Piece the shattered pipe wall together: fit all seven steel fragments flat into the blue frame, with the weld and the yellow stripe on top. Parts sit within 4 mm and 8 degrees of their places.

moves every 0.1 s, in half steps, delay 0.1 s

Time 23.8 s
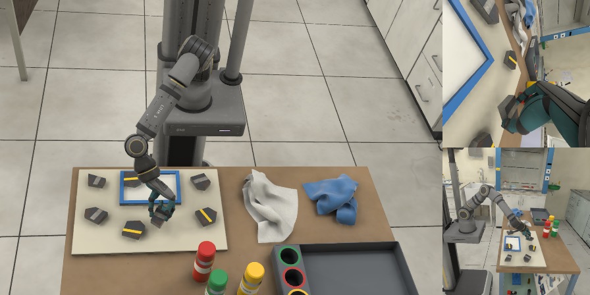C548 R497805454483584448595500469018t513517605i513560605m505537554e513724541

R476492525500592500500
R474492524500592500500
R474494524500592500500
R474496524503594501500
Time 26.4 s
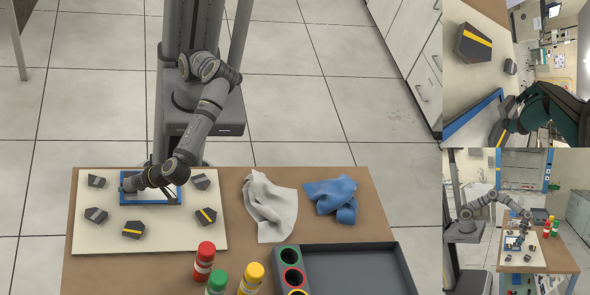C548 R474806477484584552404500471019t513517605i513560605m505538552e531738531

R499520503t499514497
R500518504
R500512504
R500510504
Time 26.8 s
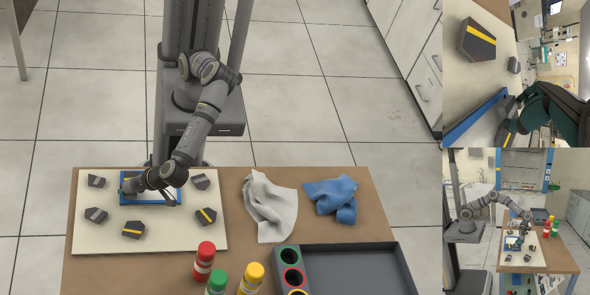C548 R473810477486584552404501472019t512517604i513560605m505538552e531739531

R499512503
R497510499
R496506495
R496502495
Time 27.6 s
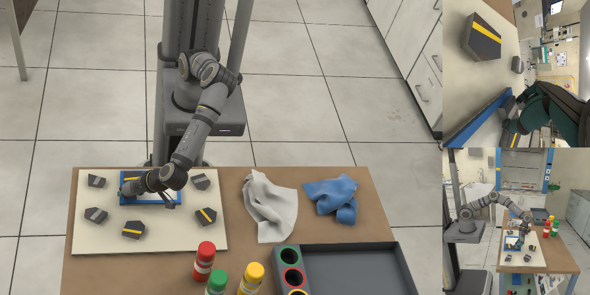C548 R473812477486584552404501472019t512517605i513560605m505538552e531741530

R498500501t500499500i500501500
R498496501500500500500
R497480499t500499500i501502500
R494462496497496499500t500498500i501503500
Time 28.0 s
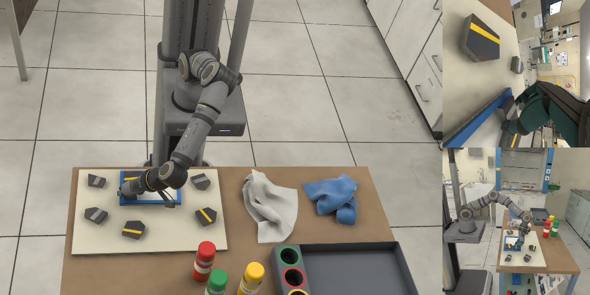C548 R473812477486585550404501472022t512515605i512562605m505538552e531740530

R480450492480484492500t500495500i500506500m500500502
R464452484464470484500t500492500i500508500m500499505
R450462480451460477500m500498506
R444474476447454472500i500504500m500499506
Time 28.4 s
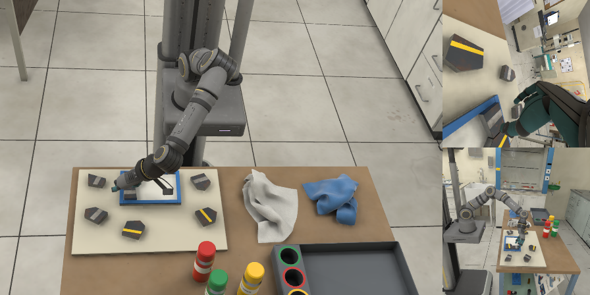C548 R470805475486591539407502463029t512511605i513567605m505537554e530732535

R441484475446452466500t501499500m500500505
R441490475447454463500
R442492477453458463500
R447492477458462465500m500500501e371490542
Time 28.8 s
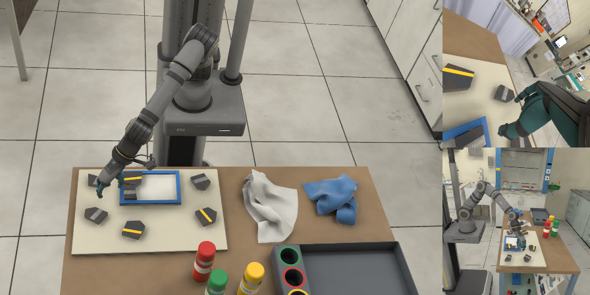C548 R459802469502600501425502434034t513507605i513571605m505536561e515720546

R448494476465464464500e371510536
R450498475466464461500e366532531
R449502473467464460500
R453502476470466461500
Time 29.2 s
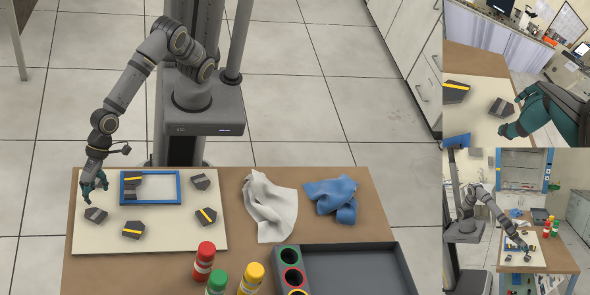C548 R450802464527595483443502418034t513507605i513571605m505536562e492720553

R461504479476472465500
R471508485484478472500
R481512489489484481500
R490508494
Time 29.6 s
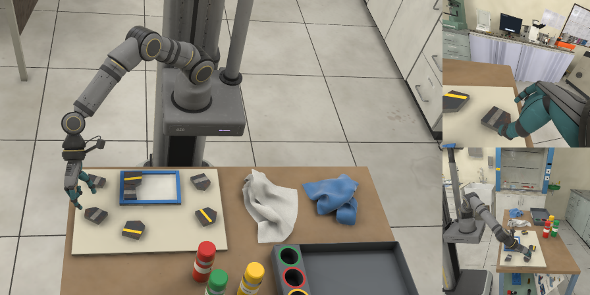C548 R444802461548585478458501409034t513507605i513571605m505536562e474732554

hold
hold
hold
R515510495
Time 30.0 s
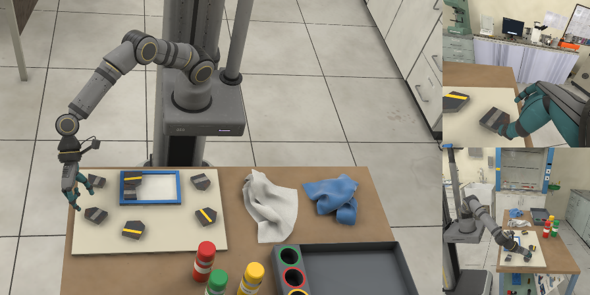C548 R443803460551583478460500408034t513507605i513571605m505536562e471736553

R528522489
R535532485
R531538485
R522538490
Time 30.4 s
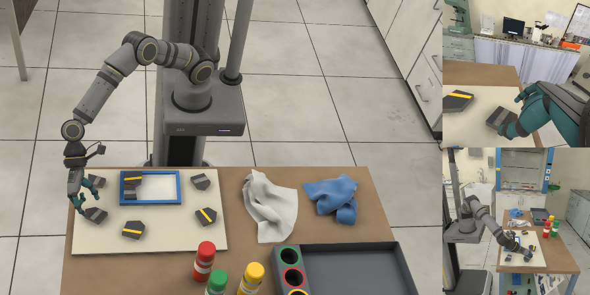C548 R448807458551583477460500408034t513507605i513571605m505536562e472736553

R513536494
R505528497
R502522499
R500512500
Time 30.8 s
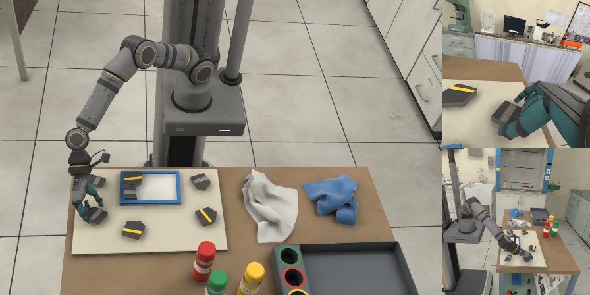C548 R450814457551583478460500408034t513507605i513571605m505536562e470738551

hold
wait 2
Rt500504500i500495500
hold
Ri500495500
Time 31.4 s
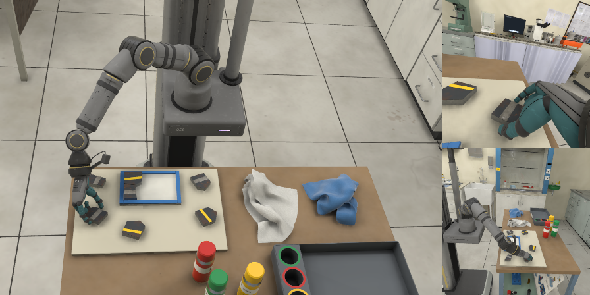C548 R450815457551583477460500408031t513509605i513569605m505536562e470739551

Rt500503500i500495500
Rt500504500i500495500
Ri500495500
Rt500504500i500501500
Rt499502499i500497499
Rt500507499i501491499m500500499
Rt500512498i501485497m500500497
R503490501499502498500t501513498i502485497
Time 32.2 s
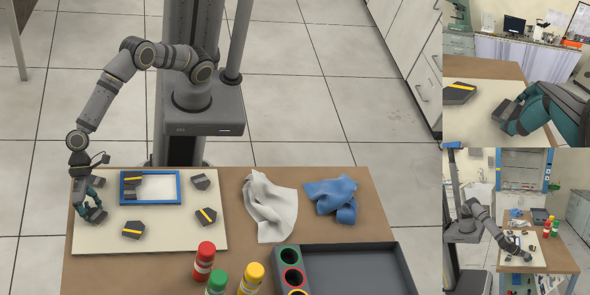C548 R450815457551583477460500408023t513514605i513563605m505536561e470739551

R507470505499504498500t501514498i502485497m500500497
R526452516500518500500m500500497
R555444536500538500500
R574454548500550500500t502515497i501486497m500500497
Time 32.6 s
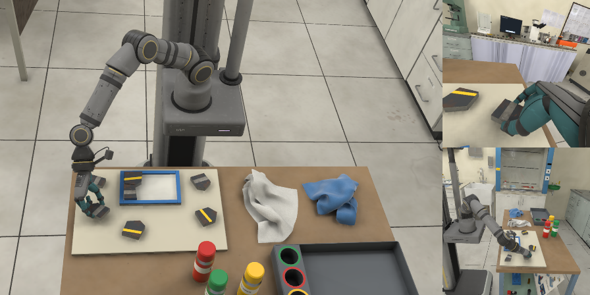C548 R453809459549583473453500412023t512514605i513562605m505536558e472735553

R574472551500550500500
R567490547504544498500
R562496546504542498500m500500498
R573494549504548500500e482496560
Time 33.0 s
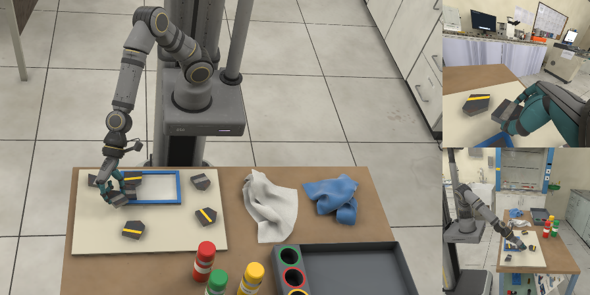C548 R466804467539583459428500431022t513514605i513562605m505536555e478722567

R586490554500556500500e513482531
R590496552498556501500m500501499e540470501
R578502547498552501500e540476483
R557508535500540500500
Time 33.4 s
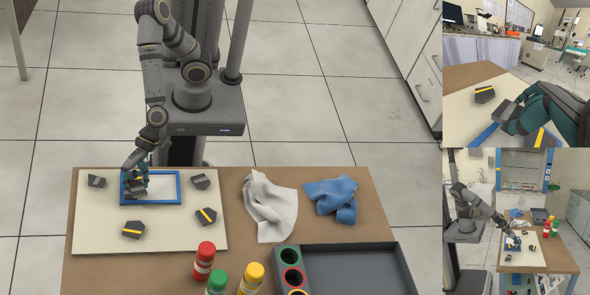C548 R480804477523583449408500460023t513514604i512562605m505537553e478719575

R540510523500526500500
R523508511500514500500
R511504504
hold
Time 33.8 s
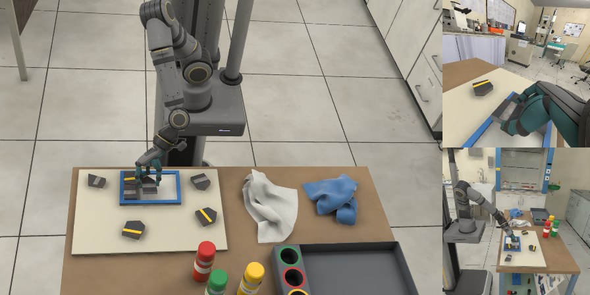C548 R487806481514583446403500475023t513514604i512562605m505537553e482718571

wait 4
R499498498
hold
hold
R499504498502500499500
R498510496503500496500
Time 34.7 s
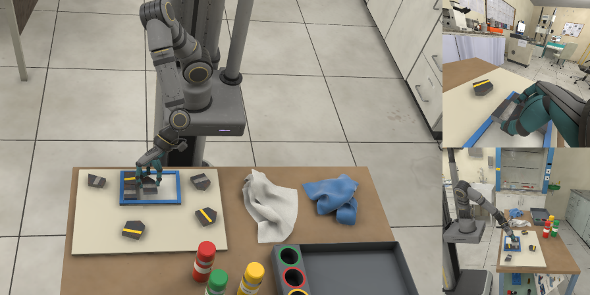C548 R487806481514583446403500475023t513514604i512562605m505537553e482718570

R498518496
R497522499
R498524501
R501522502
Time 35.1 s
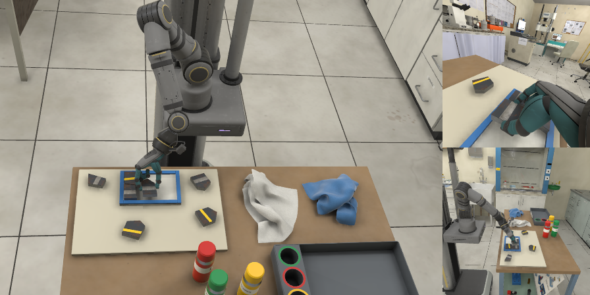C548 R487809481515583447403502475023t513514604i512562605m505537553e480720568

R501516497
R502508495
R500502496
hold
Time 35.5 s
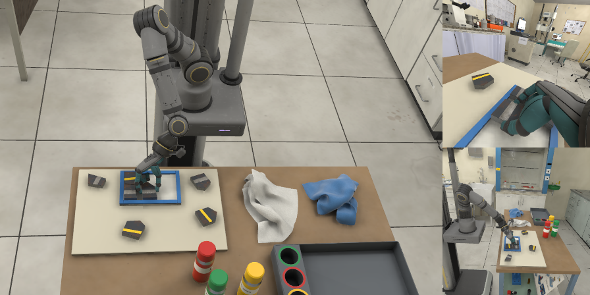C548 R487812480515583447403502475023t513514604i512562605m505537553e478722566

hold
R499500498497500499500t501507499i501493499
R500500500496500500500t500499500i500499500
Ri500501500
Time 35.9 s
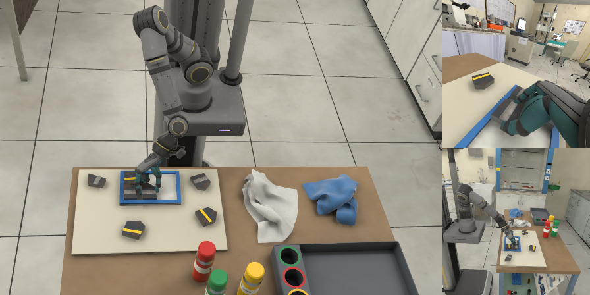C548 R487812480515583446403502475023t513514604i512562605m505537553e478722565

R502498499499500503500t500499500i500502500
R501496497499500516500t500499500i500502500
R503494496496500529500t500498500i500503500
R505494496493500537500t500496500i500503500e510512462
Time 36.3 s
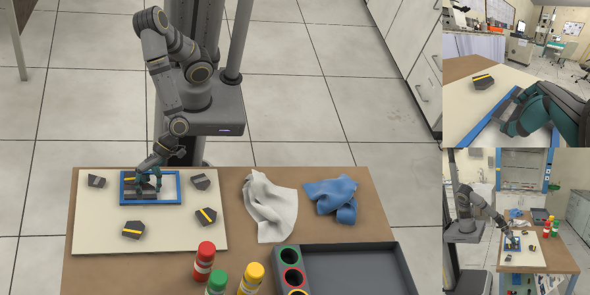C548 R487812480514582445403500475026t512512605i512564605m505537553e478722565

R505494496492500535500
R498496496495500522500t500499500i500502500m500500502
R490498498t500501500m500500505
R483500497
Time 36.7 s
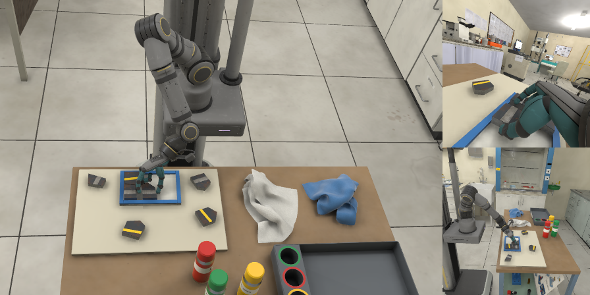C548 R487811479496581442406477476031t512508605i512567605m505537553e480724558

R479500497t500502500m500500505
R480500496t500502500m500499503
R481500498t500503500
R488500497
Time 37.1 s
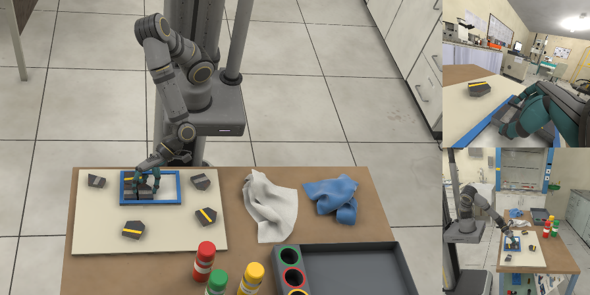C548 R483811479495581442406477476031t513509605i512568605m505537559e480724559

R492500497
hold
Rt500503500
hold
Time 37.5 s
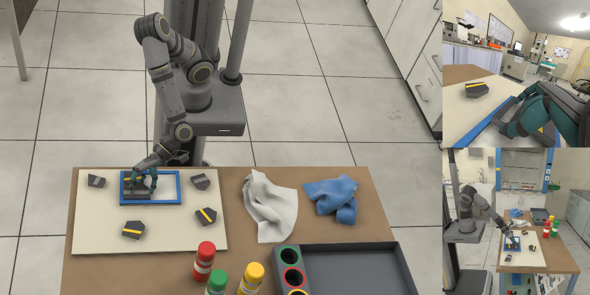C548 R482811479495581442406477476030t513509605i512568605m505536560e479724560

hold
R501476497503498501500t500497500i500506500m500500501
R509456496508492503500t500492500i500509500m500500502
R529450491524474504500t501491500e542454542
R553458486539454508500t500494500e548458539
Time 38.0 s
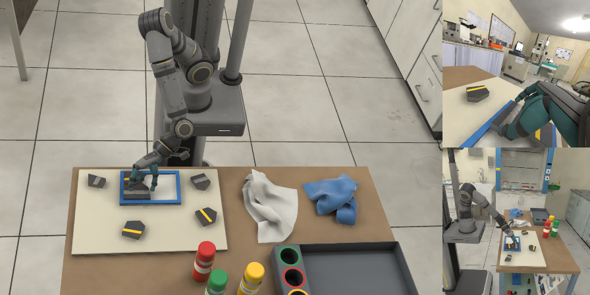C548 R483806478496583444407477472038t512505605i512574605m505536561e482721562

R572466479551438513500t500498500e544466527
R581474474553428519500e534480510
R587482474550424525500e514496493
R589488473545420529500e498510477
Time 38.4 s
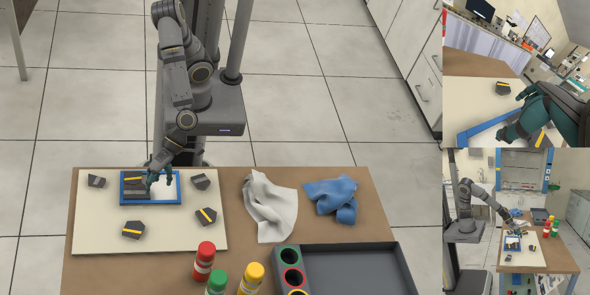C548 R496801475504596473428484432043t513501605i512577605m505536562e490714567

R592492475541416534500e487520464
R593494477535414536500e485524456
R594498479525412539500e491526453
R595502481517412540500e497524453
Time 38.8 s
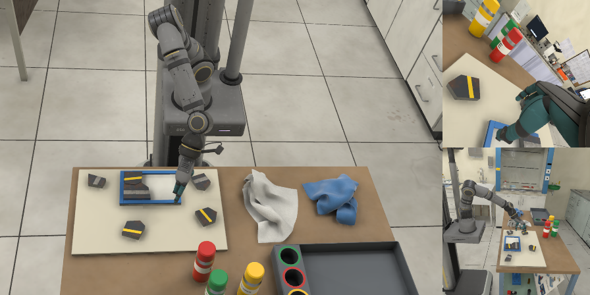C548 R513799472489599497476495403042t513501605i512577605m505536562e489717561

R592504484508414539500e504522458
R587506487499418536500e508516465
R574508489494428529500e508512474
R560508491492440524500e507510479
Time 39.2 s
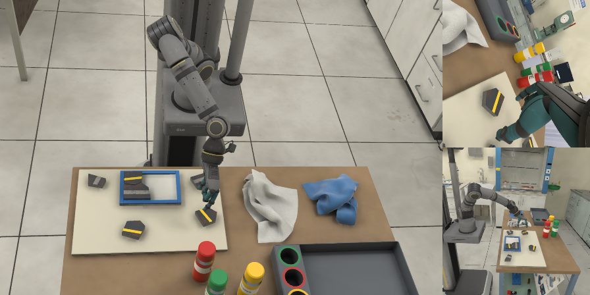C548 R530800468468594489531500405042t513501605i512577605m505536562e489721553

R544510494493456517500
R530510497492468511500
R514508498
R505504497498492501500
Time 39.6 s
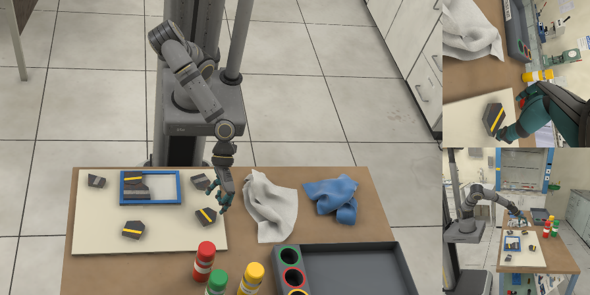C548 R537802467463589475556500417042t513501605i512577605m505536562e490723550

hold
R500500500500500500500
hold
hold
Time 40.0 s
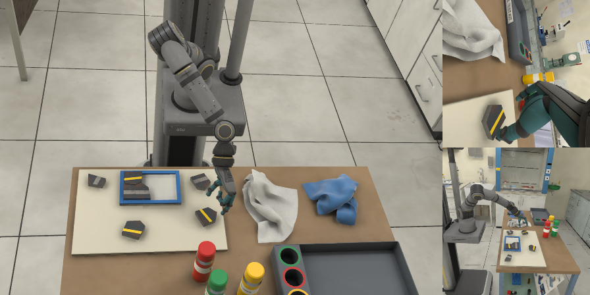C548 R538802467463589474557500418042t513501605i512577605m505536562e490723550

R488512493
R478524486
R474536484
R477540484
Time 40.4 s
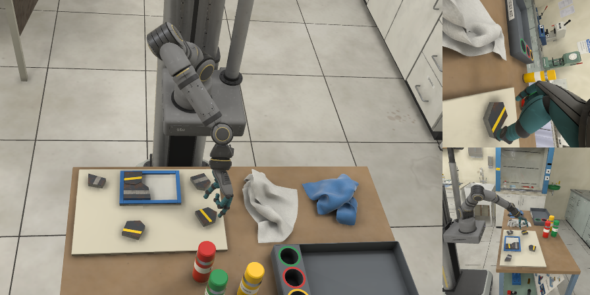C548 R536805465463589474557500418042t513501605i512577605m505536562e490724549

R484540490
R492536493
R496530497e490520485
R497522499
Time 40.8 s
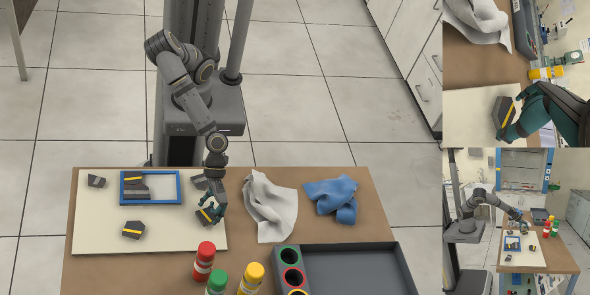C548 R533812463463589474557500418042t513501605i512577605m505536562e488728545

R498512501
hold
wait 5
R498498501
hold
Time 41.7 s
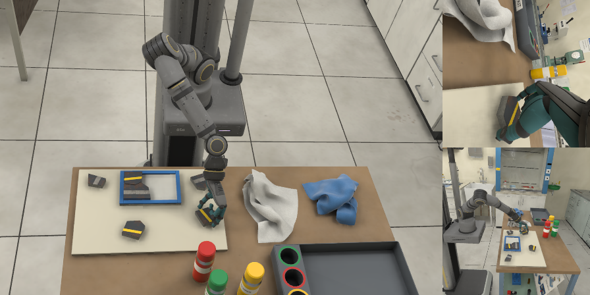C548 R533815464463589474557500418042t513501605i512577605m505536562e487730544

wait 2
Rt500502500i500498500
Rt500504500i500495500
hold
Rt500503500i500495500
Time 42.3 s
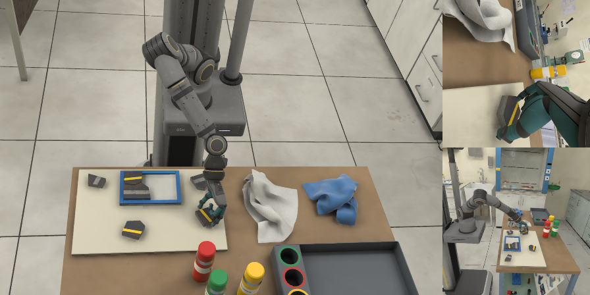C548 R533814464463589474557500418039t513504605i512574605m505536562e487730544

Rt500503500i500495500
Rt500503500i500495500
Rt500503500i501500500
R500500500t500503500
Rt500503500
Rt500504500
Rt500502500i500497500
Rt500507500i500492500m500500499
Rt501512499i501486499m500500497
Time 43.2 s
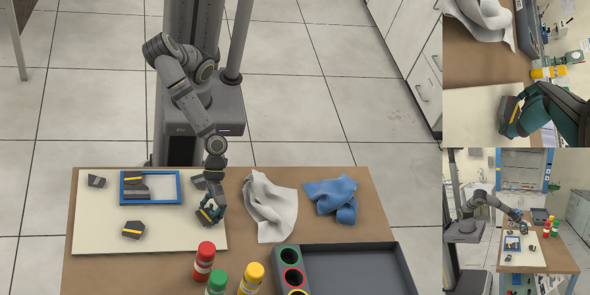C548 R533815464463589474557500418032t512509605i513571605m505536562e487730544

Rt501513499
R498496501t501514498i501486498m500500497
R496480502500504500500t501515498i501485498m500500497
R489462505500514500500
R474454515500538500500i501486498m500500497
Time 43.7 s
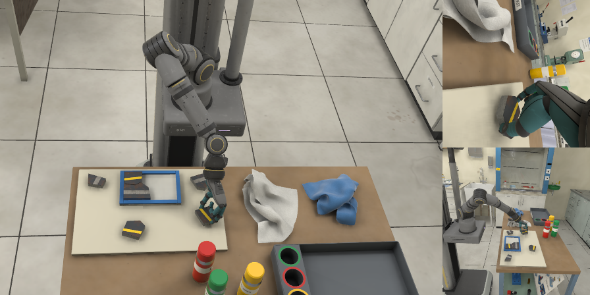C548 R532813464462589475556500417030t513510605i513569605m505536557e487729544

R458458527500562500500e522470523
R446466535500580500500e525476515
R439474538500590500500t500514498m500500498e525484506
R437482539500592500500e525490497
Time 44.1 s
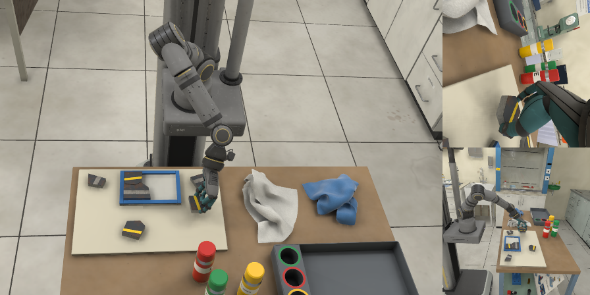C548 R524806469456589492518500402030t513510605i513569605m505536555e491724549

R432486539501592502500e520498490
R432490539501592502500
R432492539501594502500m500501499
R431494540501594502500
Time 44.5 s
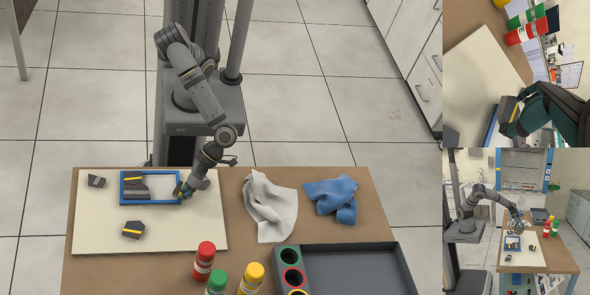C548 R512804478459589518460500408030t513510605i513569605m505536554e495722548

R431496540501592502500
R434500538501588502500
R437502535500582500500
R446504531500570500500e481522485
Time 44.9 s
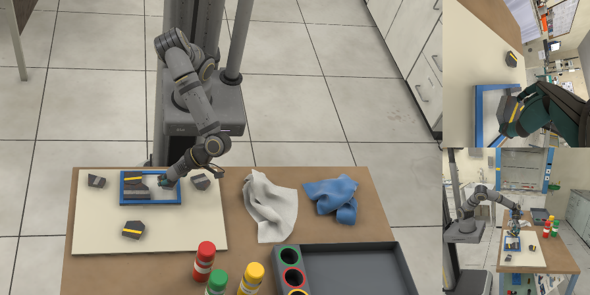C548 R500804486476589538416500445030t513510605i513569605m505537553e495725545

R453504527500558500500
R466508521503544501500
R476508514503532501500
R487506506
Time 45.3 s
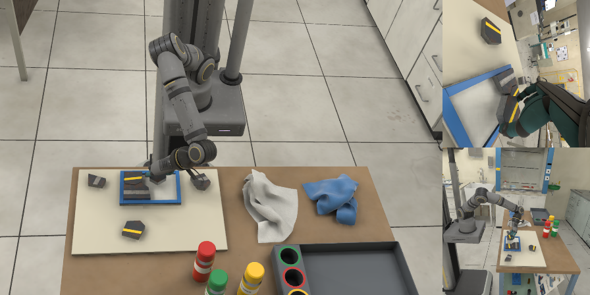C548 R493805491491589544402501478030t513510605i513569605m505537553e492728543

R495500503500506500500
hold
R500498500t499515498
hold
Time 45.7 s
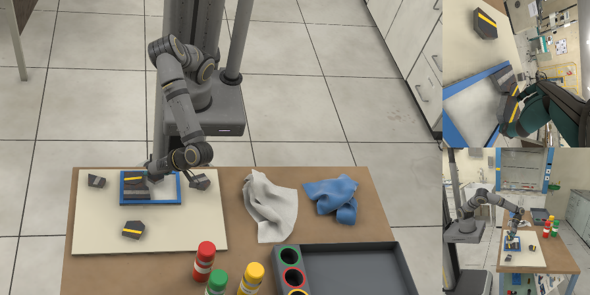C548 R491806492493589545401501483030t513510605i513569605m505537553e491729542

hold
hold
R499502498498502501500
R497508499
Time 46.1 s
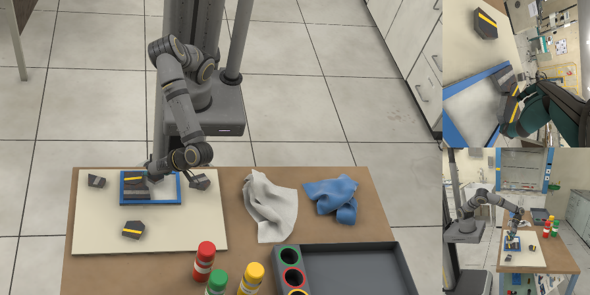C548 R491806492493589545401501483030t512510605i513569605m505537553e491729542

R497516499
R498522501
R500522500
R500520500
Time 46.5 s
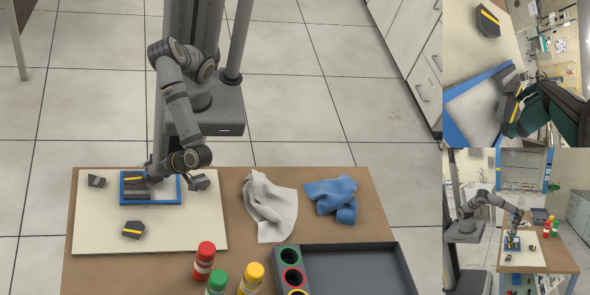C548 R491809491493589544401500484030t512510605i513569605m505537553e491730541

R499514503
R498508505
hold
hold
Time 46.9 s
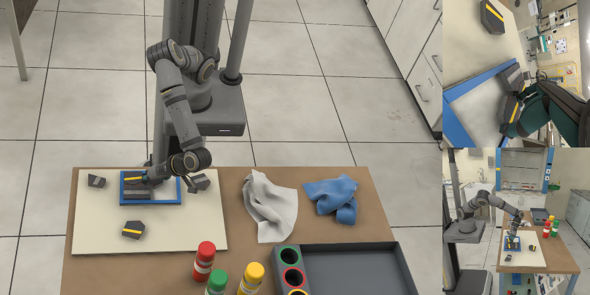C548 R491812492493589544401500484030t512510605i513569605m505537553e490731540

hold
R500498500497502499500t500507500i500493500
R500498500495502498500t501500500i500499500
R500498500497500499500t500499500i500501500
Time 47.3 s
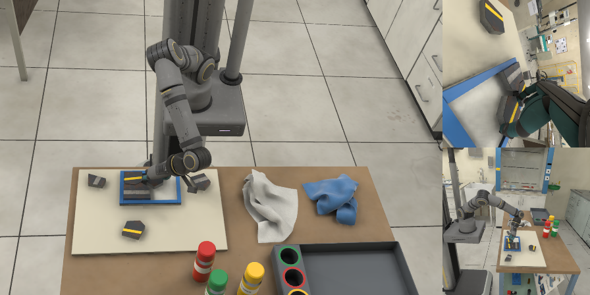C548 R491812492493590543401500485031t512509605i513569605m505537553e490731540

R500498500501500502500t500499500i500502500
R500496500500500513500t499498500i500502500
R501494497499500525500t499497500i500503500
R501492497497500530500t499496500i500503500
